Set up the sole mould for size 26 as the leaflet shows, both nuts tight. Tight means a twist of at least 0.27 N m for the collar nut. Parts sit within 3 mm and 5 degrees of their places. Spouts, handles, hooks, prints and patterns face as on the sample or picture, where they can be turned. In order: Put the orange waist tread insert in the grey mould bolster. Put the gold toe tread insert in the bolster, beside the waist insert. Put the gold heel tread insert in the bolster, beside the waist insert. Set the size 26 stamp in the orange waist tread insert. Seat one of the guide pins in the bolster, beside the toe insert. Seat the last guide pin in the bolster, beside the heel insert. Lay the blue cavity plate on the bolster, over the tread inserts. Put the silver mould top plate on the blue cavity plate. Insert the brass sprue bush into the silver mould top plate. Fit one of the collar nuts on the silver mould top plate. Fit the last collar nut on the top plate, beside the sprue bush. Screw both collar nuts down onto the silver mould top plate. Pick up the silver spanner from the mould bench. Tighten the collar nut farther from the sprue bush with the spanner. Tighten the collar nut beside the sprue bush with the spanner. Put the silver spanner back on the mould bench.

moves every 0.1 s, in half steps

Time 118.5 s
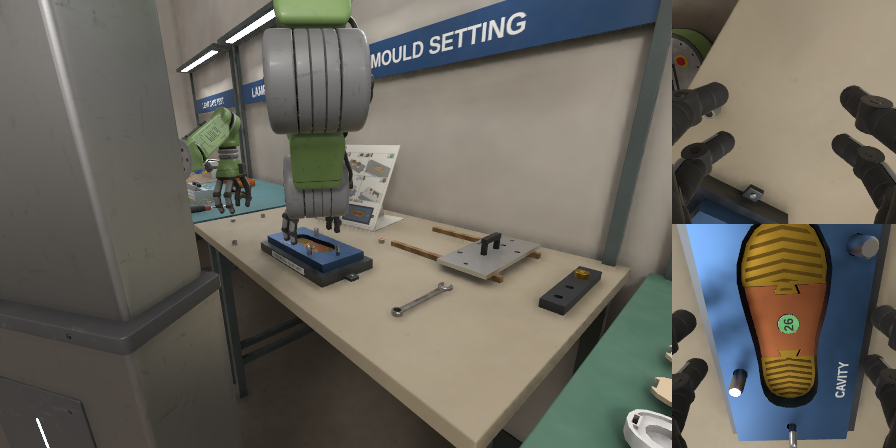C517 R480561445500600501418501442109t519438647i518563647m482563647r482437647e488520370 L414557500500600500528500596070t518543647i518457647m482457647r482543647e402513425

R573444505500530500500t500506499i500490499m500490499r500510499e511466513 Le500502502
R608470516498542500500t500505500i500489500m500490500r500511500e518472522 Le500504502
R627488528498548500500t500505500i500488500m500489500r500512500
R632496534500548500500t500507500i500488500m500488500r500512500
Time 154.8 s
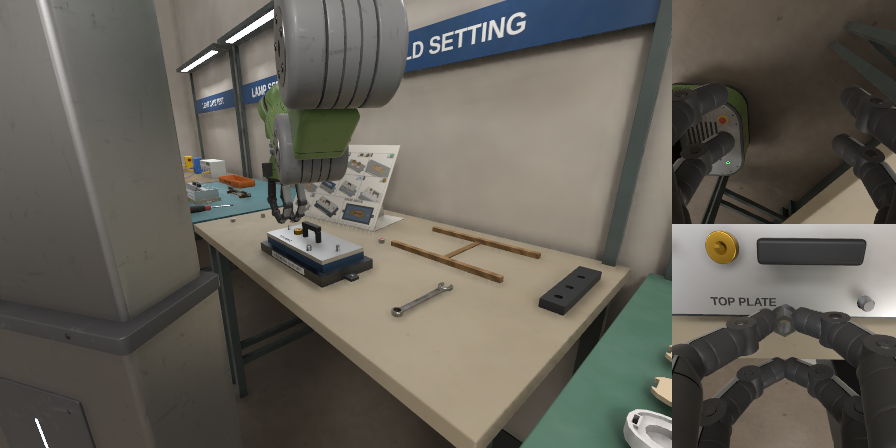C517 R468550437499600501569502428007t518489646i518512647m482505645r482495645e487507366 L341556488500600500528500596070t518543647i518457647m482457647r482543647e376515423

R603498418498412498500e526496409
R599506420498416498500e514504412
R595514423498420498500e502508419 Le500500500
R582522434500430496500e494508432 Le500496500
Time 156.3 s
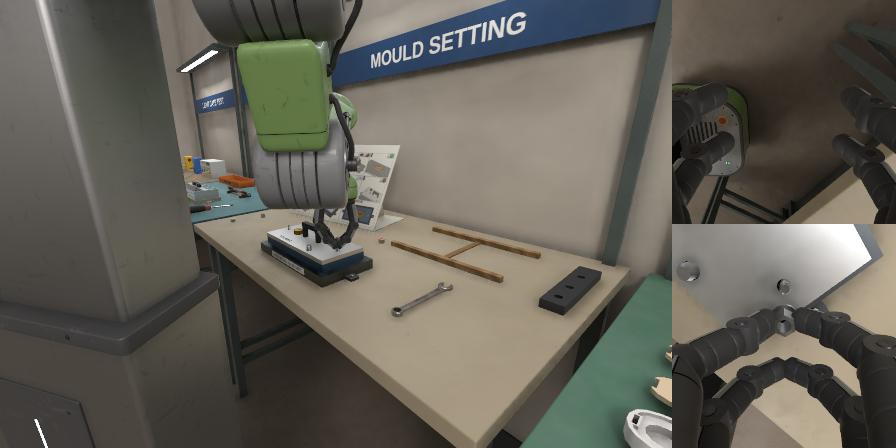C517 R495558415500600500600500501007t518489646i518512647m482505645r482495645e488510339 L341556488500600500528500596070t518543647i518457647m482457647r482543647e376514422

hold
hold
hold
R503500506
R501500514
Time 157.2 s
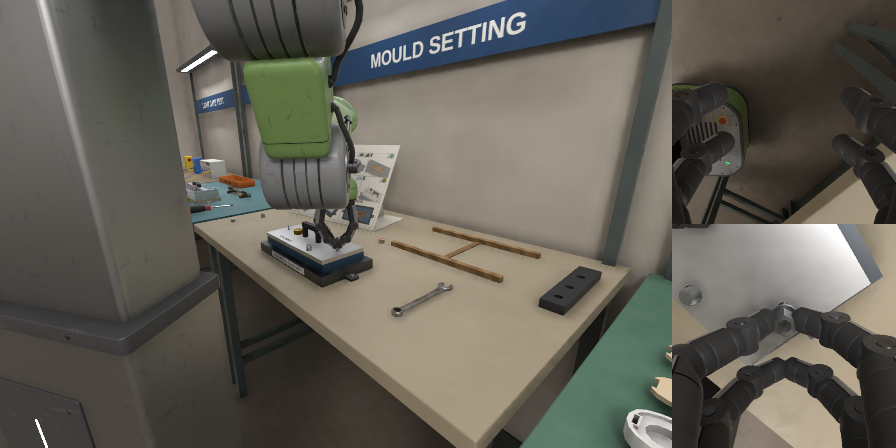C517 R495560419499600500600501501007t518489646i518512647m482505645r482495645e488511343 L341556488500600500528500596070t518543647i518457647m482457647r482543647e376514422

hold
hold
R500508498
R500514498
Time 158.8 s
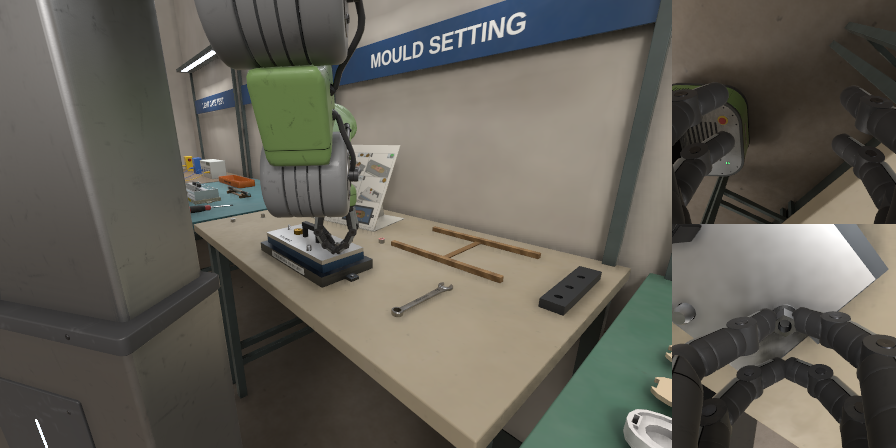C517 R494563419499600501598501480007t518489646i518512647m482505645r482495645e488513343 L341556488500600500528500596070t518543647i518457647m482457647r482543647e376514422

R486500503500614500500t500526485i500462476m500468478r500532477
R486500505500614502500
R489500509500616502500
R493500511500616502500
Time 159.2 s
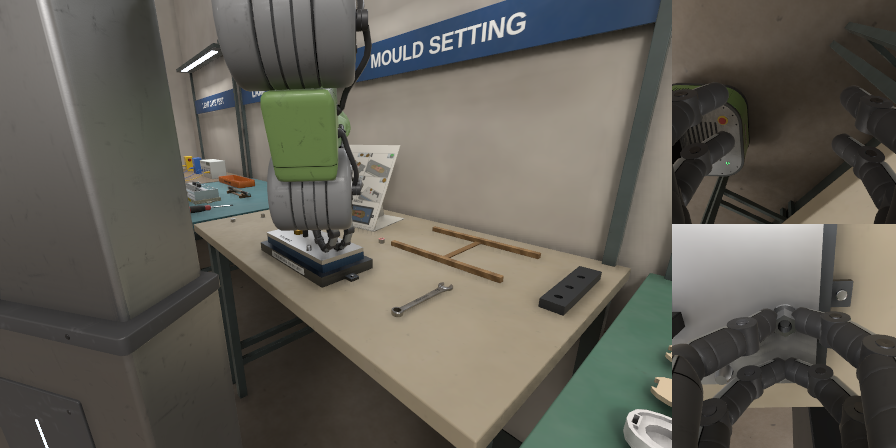C517 R491563421500600501552501414006t518490646i518512647m482505645r482496645e489517345 L341556488500600500528500596070t518543647i518457647m482457647r482543647e376514422

R495500513500616500500
R499500512500616500500
R503500512500616500500
R505500512500616500500
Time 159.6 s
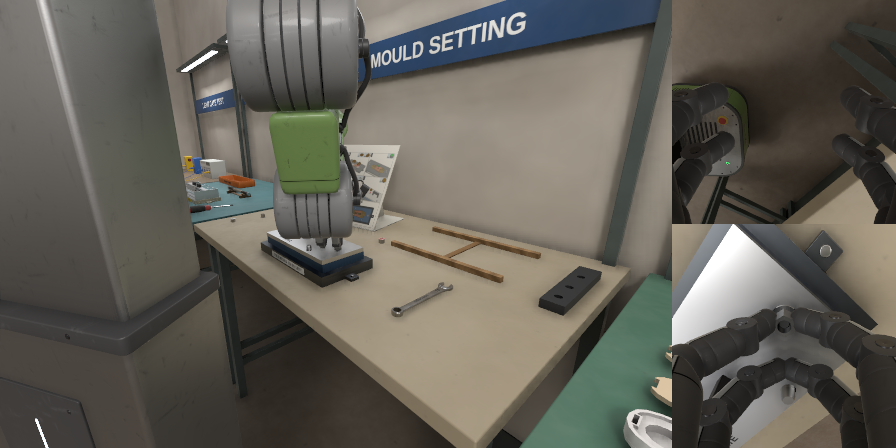C517 R491563424501600501472501404006t518489646i518512647m482505645r482496645e489522349 L341556488500600500528500596070t518543647i518457647m482457647r482543647e376514422

R509500511500616500500
R511500509500616502500e500508516
R515500507502616500500e499500512
R516500502500616500500e499498508
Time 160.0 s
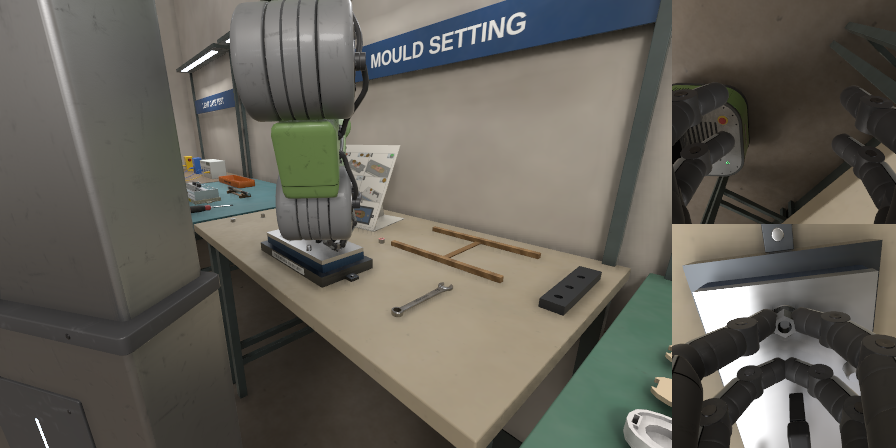C517 R494563427501600500410501456006t518490646i518512647m482505645r482496645e489523353 L341556488500600500528500596070t518543647i518457647m482457647r482543647e376514422

R516500500500616500500e501498506 Le500506500
R518500496500616500500e500498504
R517500492500616500500
R515500491500618500500e500500496
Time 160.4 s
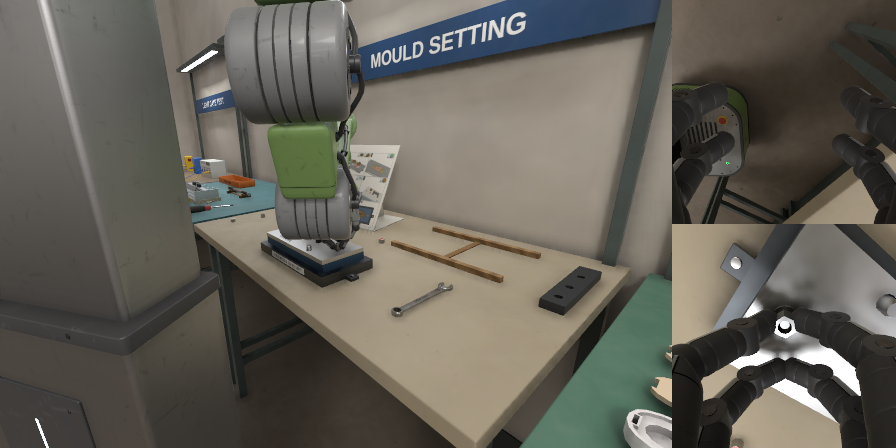C517 R497563427500600499407501537006t518490646i518512647m482505645r482496645e489524354 L341556488500600500528500596070t518543647i518457647m482457647r482543647e376514422

R515500487500616500500e499494492
R513500485500616500500e499494490
R508500483500616500500e499500488
R506500481500616500500e497500486
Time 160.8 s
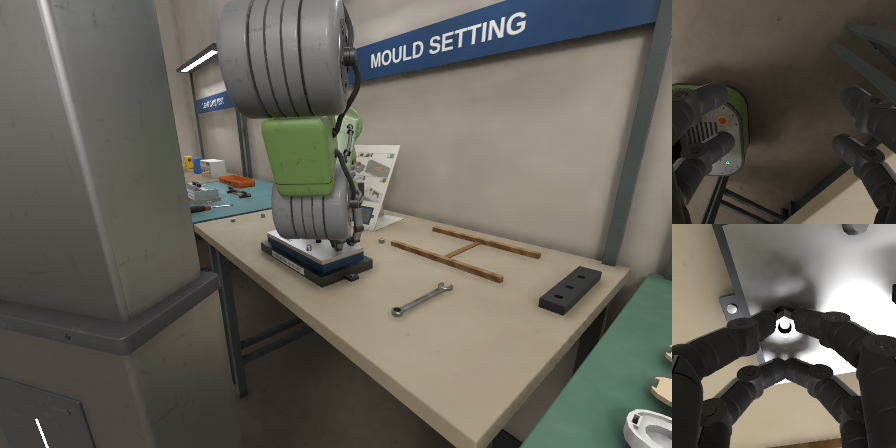C517 R499563424500600499465501594006t518490646i518512647m482505645r482496645e489523352 L341556488500600500528500596070t518543647i518457647m482457647r482543647e376514422

R502500480500616500500e497498484
R500500480500616500500e499500484
R496500480500614500500e499502484
R494500482500608500500e499506486
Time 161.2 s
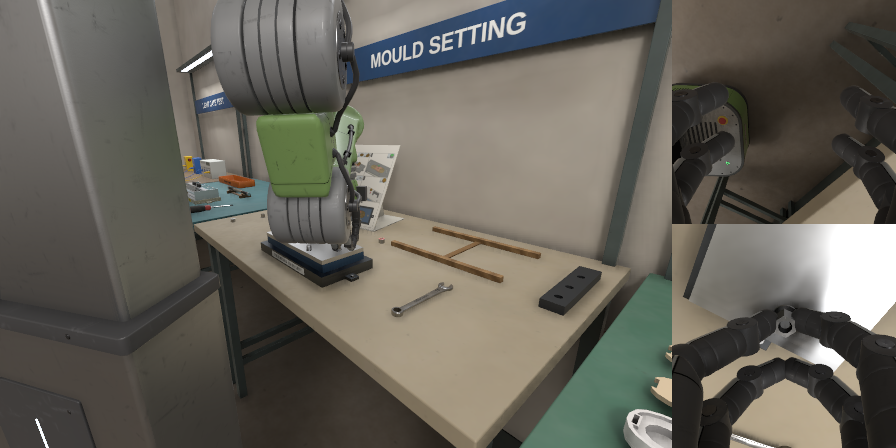C517 R499563421499600499545501589006t518490646i518512647m482505645r482496645e488523349 L341556488500600500528500596070t518543647i518457647m482457647r482543647e376514422

R495500488500570500500
R497500492
hold
hold
Rt500514494i500479491m500482491r500518491
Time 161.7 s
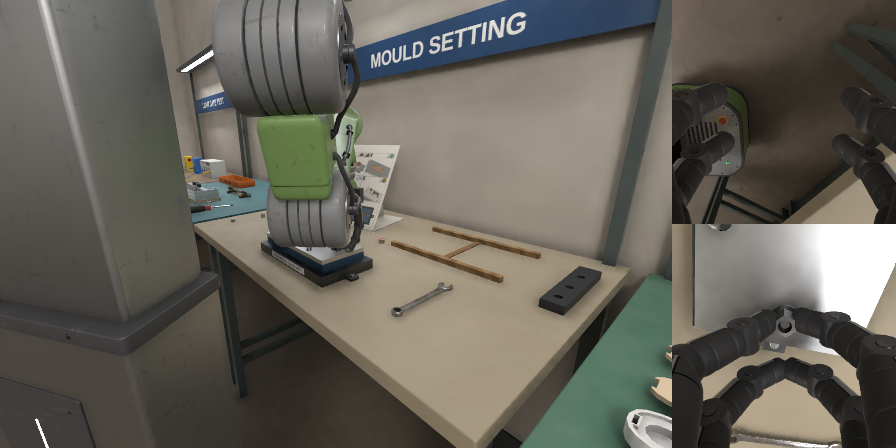C517 R498563420499600500563501578007t518490646i518512647m482505645r482495645e488524347 L341556488500600500528500596070t518543647i518457647m482457647r482543647e376514423

Rt500501500i500499500m500499500r500501500
Rt500499500i500501500m500501500r500499500
R502498498t500498499i500501499m500501499r500499499
R502480500500500500500t500498499i500500499m500501499r500499499
R501464510t500497500i500501500m500502500r500498500
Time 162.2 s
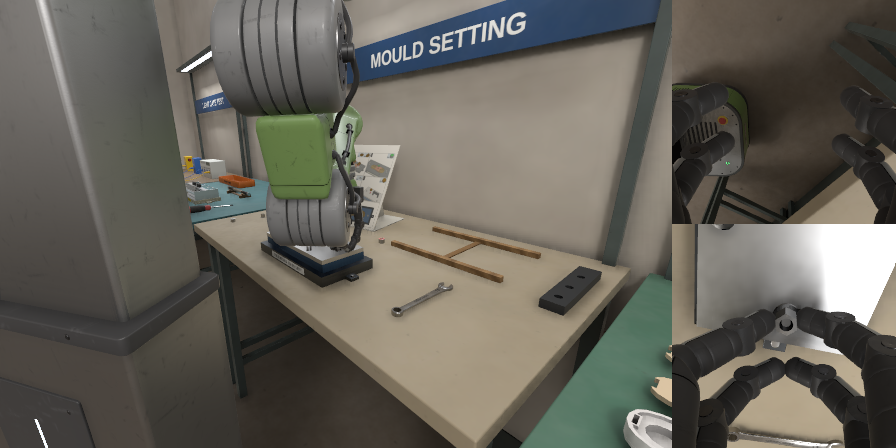C517 R498562420499600499563501578012t518487646i518515647m482508645r482493645e488523348 L341556488500600500528500596070t518543647i518457647m482457647r482543647e376514423

R500466544t500493501i500505500m500509501r500490501e507476550
R498480568t500495501i500504500m500510501r500490501e509482573
R499484532r500492501e505480532 Le500506500
R502482474m500505501r500496501e498478474 Le498512502
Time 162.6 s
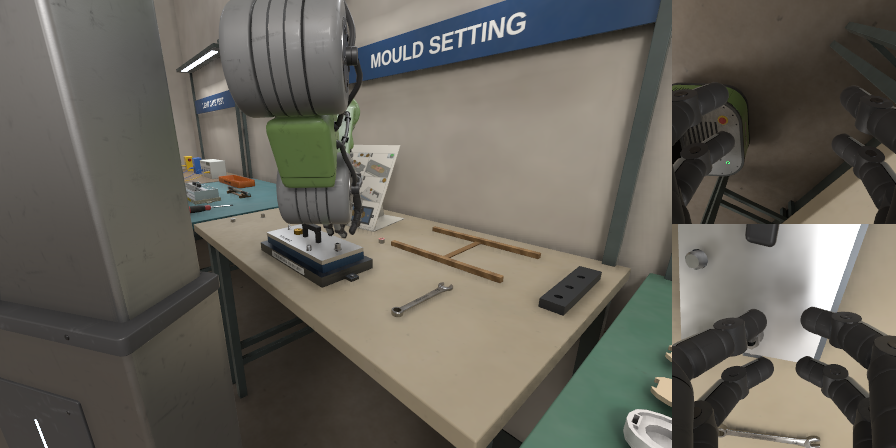C517 R498557429499600499563501578021t518482647i518519647m482517646r482484646e489519357 L341557488500600500528500596070t518543647i518457647m482457647r482543647e376514422

R503484443r500498500
R501490448t500499500r500498500
R501498468
hold
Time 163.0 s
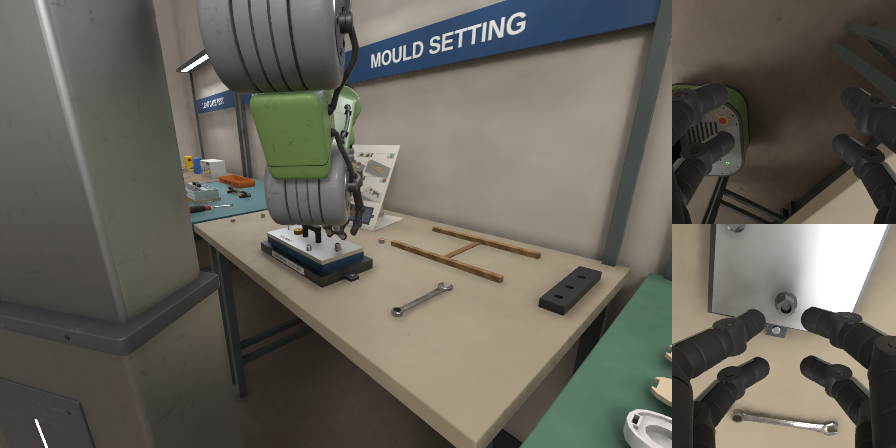C517 R498554420499600500563500578022t518481647i518519647m482519647r482481647e488517348 L341556488500600500528500596070t518543647i518457647m482457647r482543647e376515423

R502502500
hold
B500500499
B499504493
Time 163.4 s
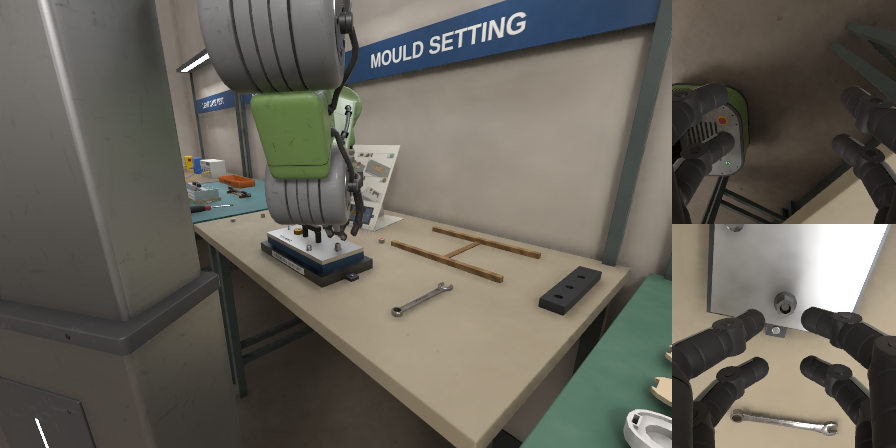C517 R498555420499600500563501578022t518481647i518519647m482519647r482481647e488517348 L341557488500600500528500596070t518543647i518457647m482457647r482543647e376515423

B497511481
B496521467
R496498498 B495529454
B494536444
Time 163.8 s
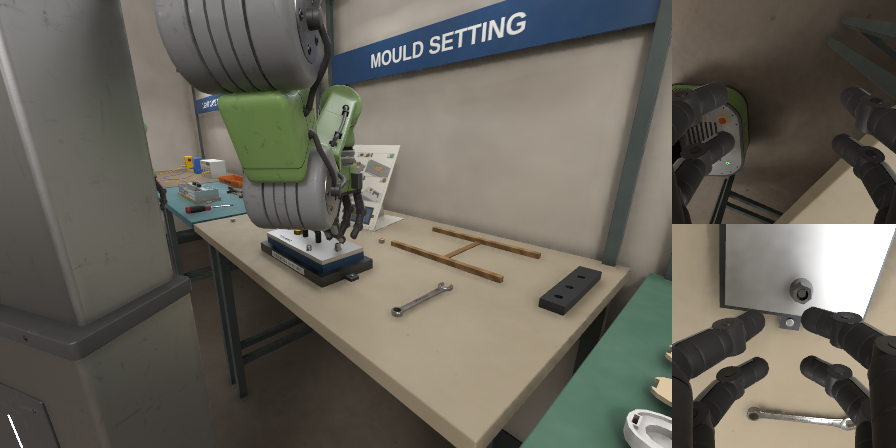C517 R497555415499600500569501572022t518481647i518519647m482519647r482481647e480517344 L346556496500600500536500593070t518543647i518457647m482457647r482543647e374515429

B493541434
B492545427
B492548423
B493549421
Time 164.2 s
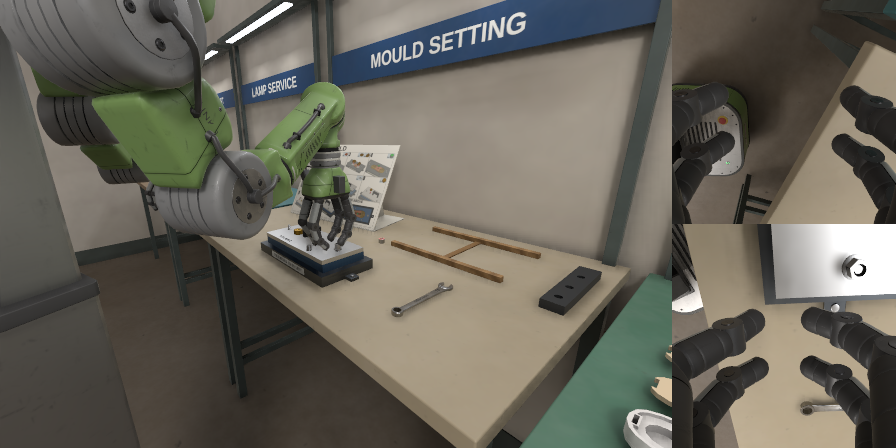C517 R489555405499600500582501557022t518481647i518519647m482519647r482481647e459517339 L358556515500600500554500584070t518543647i518457647m482457647r482543647e373515443

B493548422
B493545426
B493542432
B494537440
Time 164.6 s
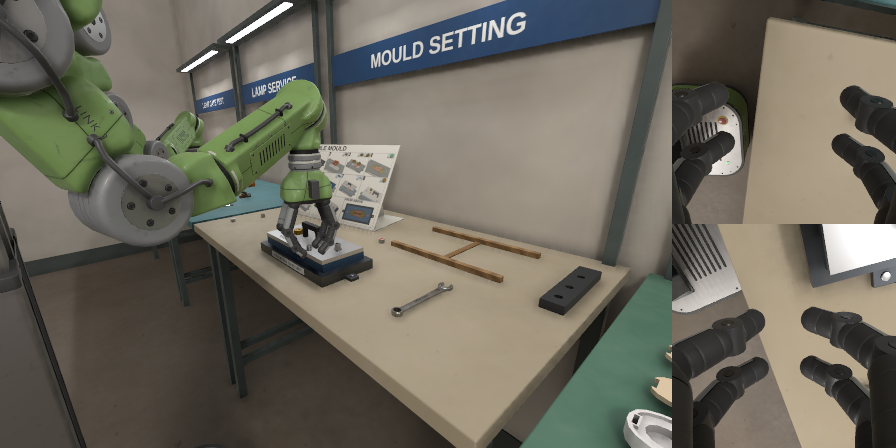C517 R480555396499600500593501538022t518481647i518519647m482519647r482481647e437517338 L376557532500600500571500570070t518543647i518457647m482457647r482543647e375515458

B495531450
B496523463
B497514476
B498506490
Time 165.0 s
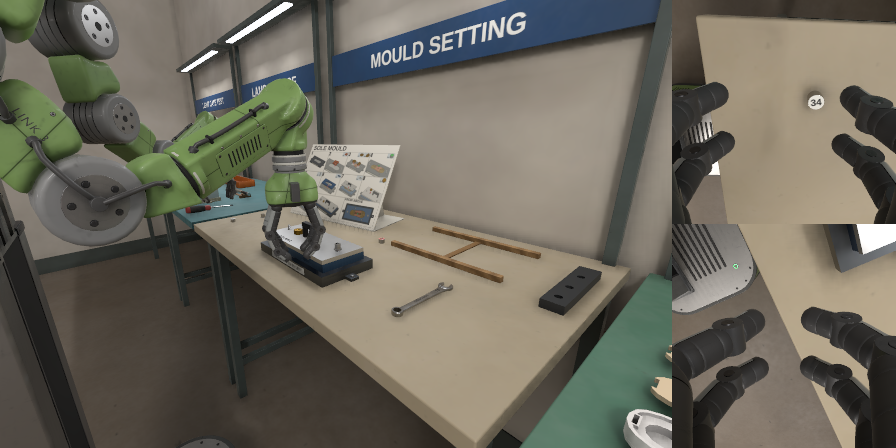C517 R475555393499600500596501527022t518481647i518519647m482519647r482481647e425517339 L387557540500600500579500562070t518543647i518457647m482457647r482543647e377515466

hold
hold
hold
hold
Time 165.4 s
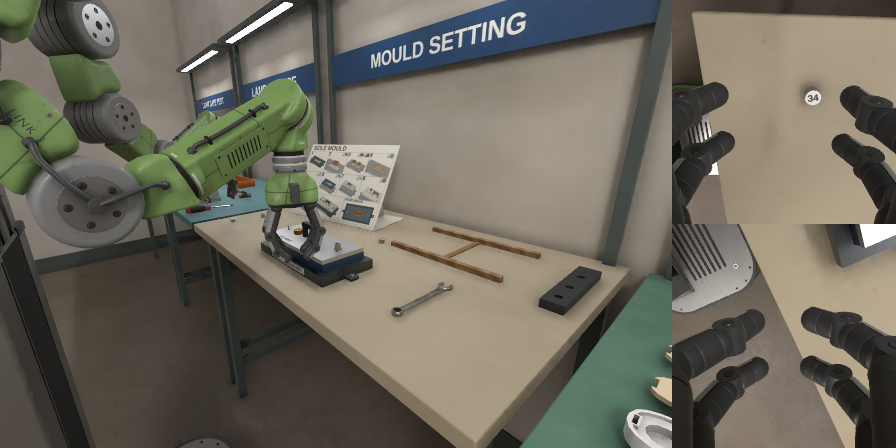C517 R475555392499600500596501526022t518481647i518519647m482519647r482481647e425517339 L388556539500600500579500561070t518543647i518457647m482457647r482543647e377515466

hold
L518504504
L543510510500502500500
L568518518
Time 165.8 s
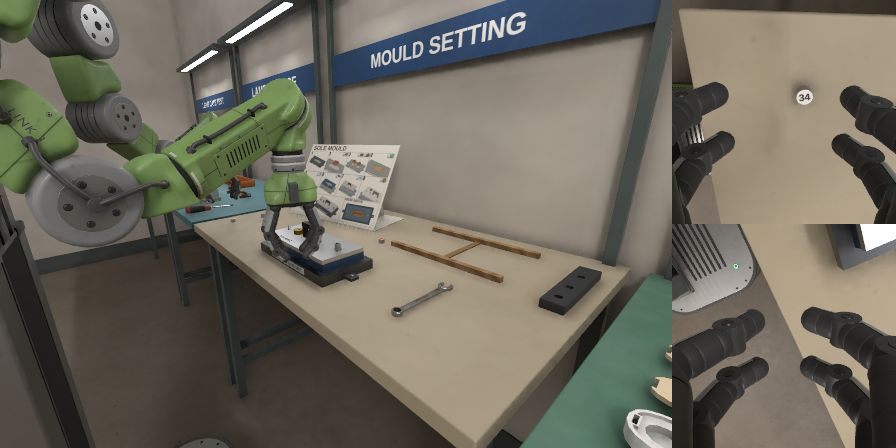C517 R475555392499600500596501526022t518481647i518519647m482519647r482481647e425517339 L391558540500600500579500561070t518543647i518457647m482457647r482543647e379515467

L584522522500504500500
L599526525502504500500
L607528528502504500500
L599530527502504498500
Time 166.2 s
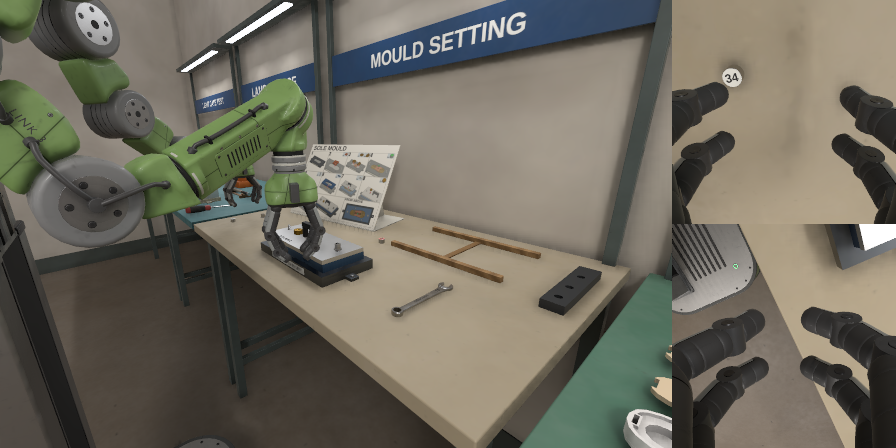C517 R475555392499600500596501526022t518481647i518519647m482519647r482481647e425517339 L411563546499600499581501559070t518543647i518457647m482457647r482543647e388512474

L582528522502504498500t500497500i500503500m500503500r500497500
L558526515t500492500i500508500m500508500r500492500
L539522508t500488500i500512500m500512500r500488500
L518514502t500488500i500512500m500512500r500488500
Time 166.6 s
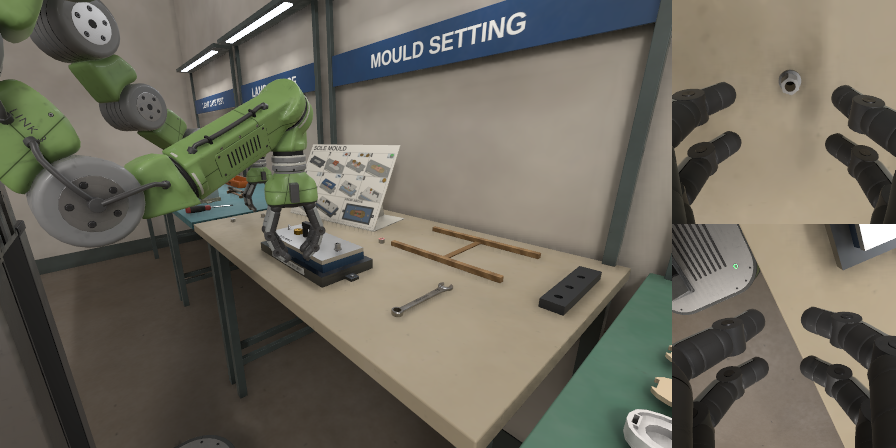C517 R475555392499600500596501526022t518481647i518519647m482519647r482481647e425517339 L424569550500600499582501557056t518535647i518463647m482464647r482536647e394508479

Lt500488500i500512500m500512500r500488500
Lt500489500i500512500m500512500r500488500
Lt500495499i500506499m500506499r500494499
Lt500487496i500519494m500519494r500481494
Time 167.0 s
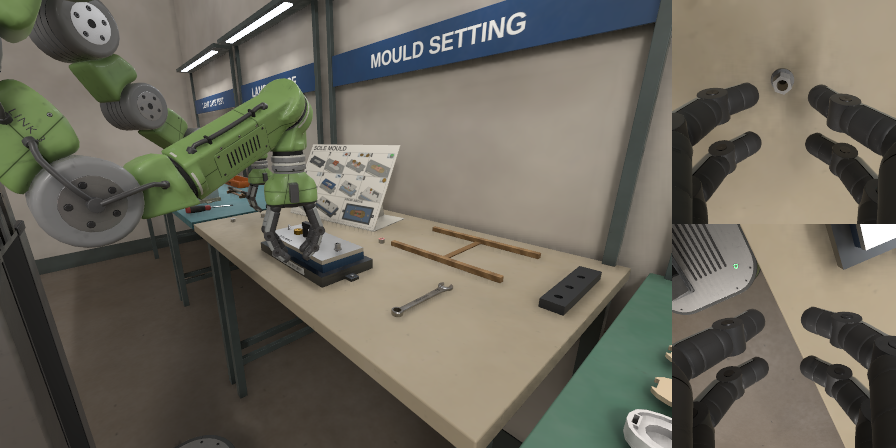C517 R475555392499600500596501526022t518481647i518519647m482519647r482481647e425517339 L425570550500600500582500557029t518522647i518477647m482477647r482523647e395508479

Lt500499500i500502500m500501500r500498500
Lt500492498i500511497m500511497r500489497
Lt500504502i500495503m500494503r500506503
Li500496502r500505502
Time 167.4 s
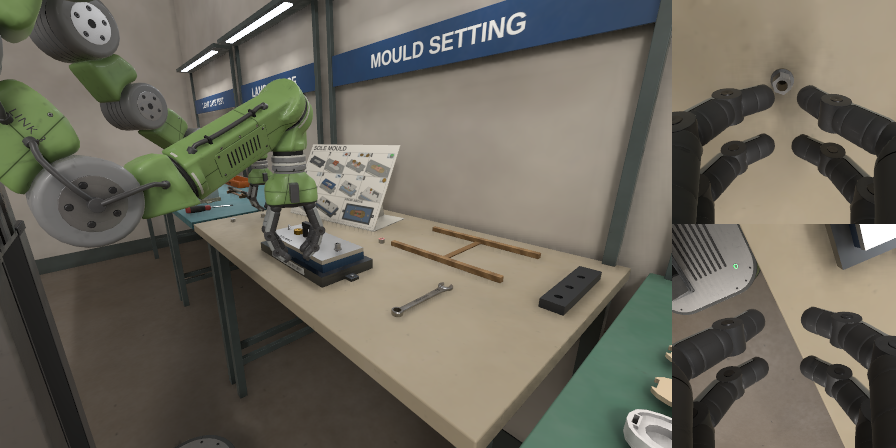C517 R475555392499600500596501526022t518481647i518519647m482519647r482481647e425517339 L425570550500600500582500557013t518515645i518486645m482486644r482514645e395508479

Li500494502m500494502
hold
hold
L502500498500490500500
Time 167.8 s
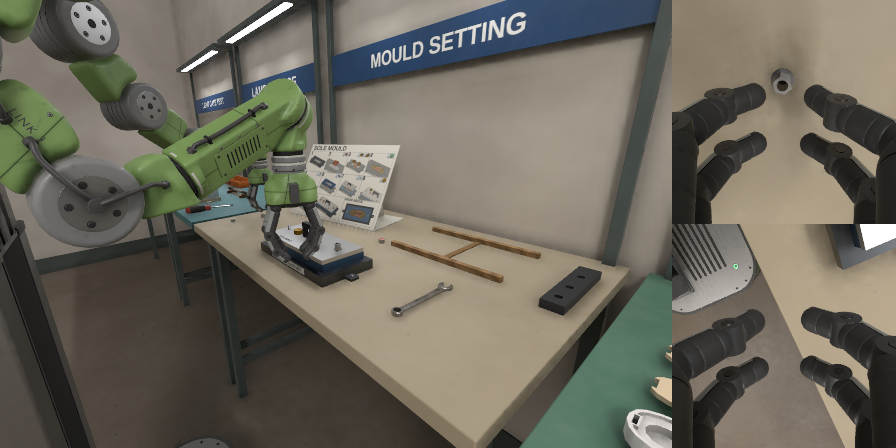C517 R475555392499600500596501526022t518481647i518519647m482519647r482481647e425517339 L425570550500600500582500557024t518520647i518480647m482480647r482520647e395508479

L502506498500478500500
L502514498500468500500
L502524498502466500500
L502528498502478500500
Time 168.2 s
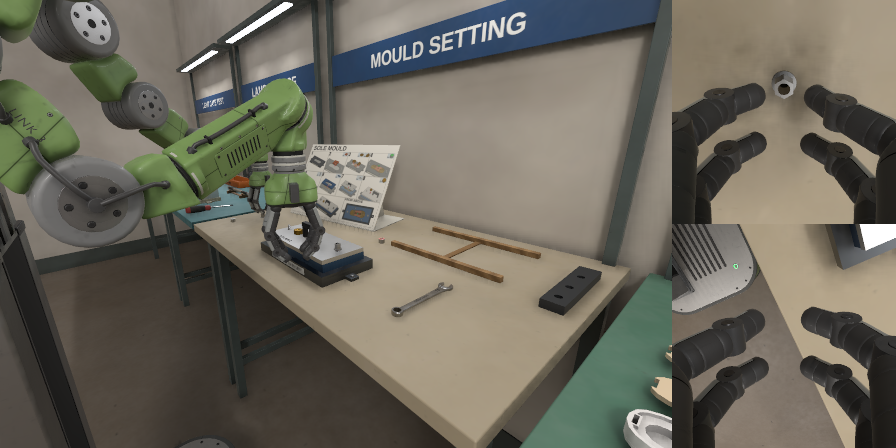C517 R475555392499600500596501526022t518481647i518519647m482519647r482481647e425517339 L425573550500600500569500572024t518520647i518480647m482480647r482520647e395508479

L502526498
L500516498
L500504498500500500500
hold
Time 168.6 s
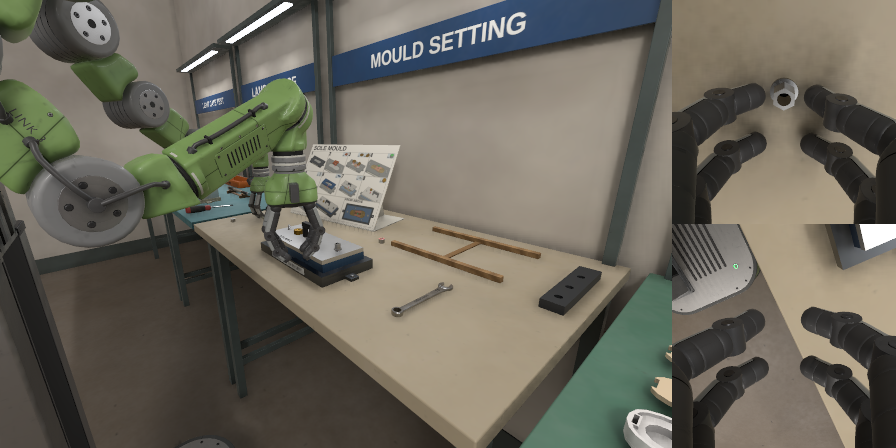C517 R475555392499600500596501526022t518481647i518519647m482519647r482481647e425517339 L426577550500600500567500575024t518520647i518480647m482480647r482520647e395508479

hold
Lt500497500i500503500m500503500r500497500
Lt500495500i500505500m500505500r500495500
Lt500495500i500505500r500495500
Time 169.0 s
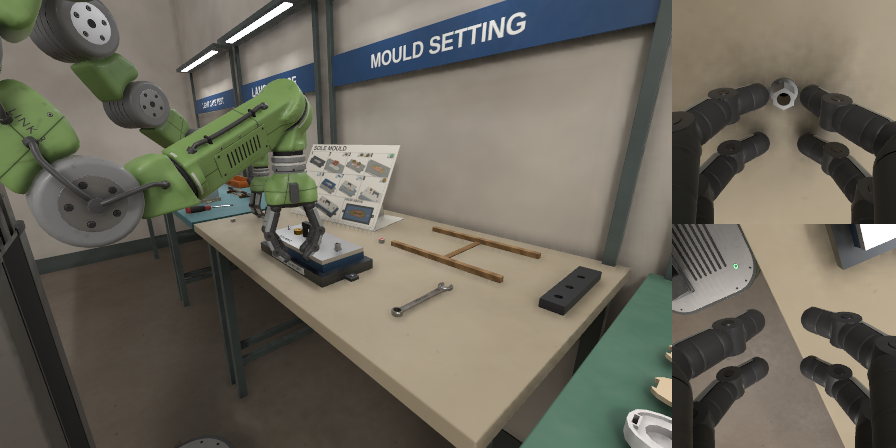C517 R475555392499600500596501526022t518481647i518519647m482519647r482481647e425517339 L426577550500600500567500575017t518516647i518483647m482483647r482517647e395508479

Lt500495500i500505500m500505500r500494500
Lt500495500i500505500m500505500r500494500
Lt500495500i500505500m500505500r500494500
Lt500500499i500501500m500505500r500494500
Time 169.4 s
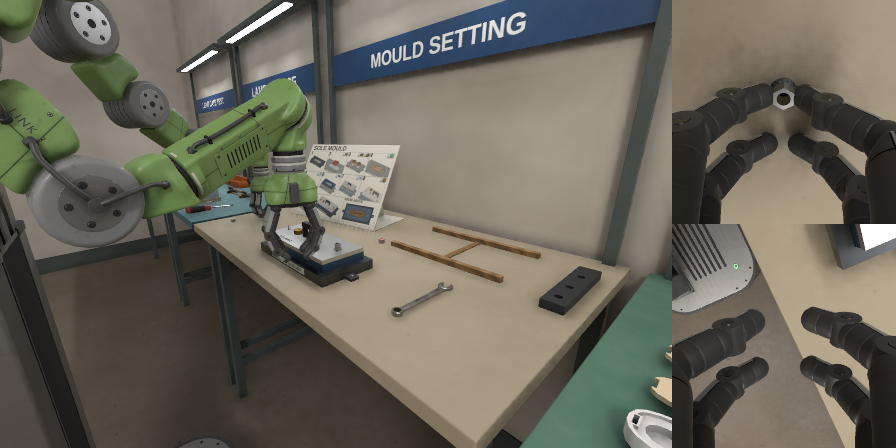C517 R475555392499600500596501526022t518481647i518519647m482519647r482481647e425517339 L426577550500600500567500575010t518512647i518486647m482489647r482510647e395508479

Lt500500499i500500499m500505500r500494500
Lm500505500r500495500
Li500503499m500501499r500498499
Lt500493497i500512496m500508495r500491495
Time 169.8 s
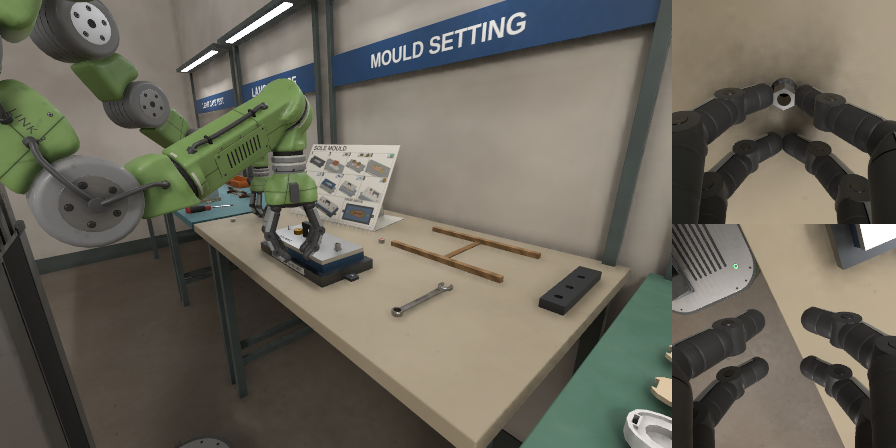C517 R475555392499600500596501526022t518481647i518519647m482519647r482481647e425517339 L426577550500600500567500575011t518513647i518487647m482492646r482506647e395508479

Lt500487495i500520492m500516491r500483490
Lt500483493i500523489m500521489r500478488
Lt500484492r500479488
hold
